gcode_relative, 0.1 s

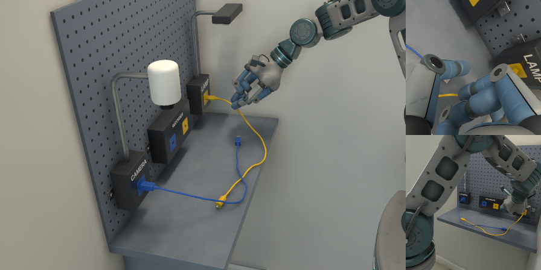R 586 -297 948, 66 26 -71, 38 -93 1, 19, tips 0 -20 157, -14 0 131, 0 18 158, 23 0 97. Base. Camera 208 717 1464, 38 -78 -50, -91 -40 -7

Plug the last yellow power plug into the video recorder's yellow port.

G91 G1 X-7.7 Y14.6 Z-2.4 A0.0 B0.2 C4.0 S18.7
